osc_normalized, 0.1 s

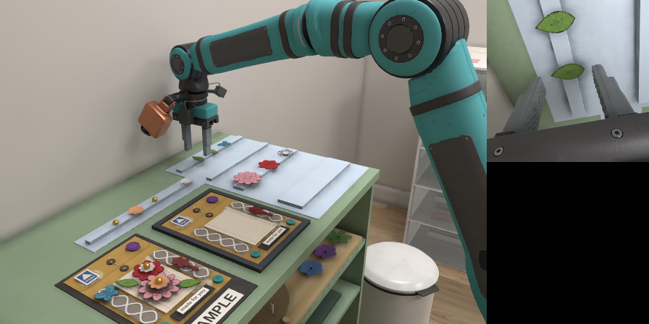R 834 -282 32, 0 0 -100, -98 19 0, 52. Camera 290 671 494, 36 -83 -42, -92 -39 -2

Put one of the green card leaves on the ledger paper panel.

[0.001, 0.000, -0.022, 0.000, 0.000, 0.000, 0.06]
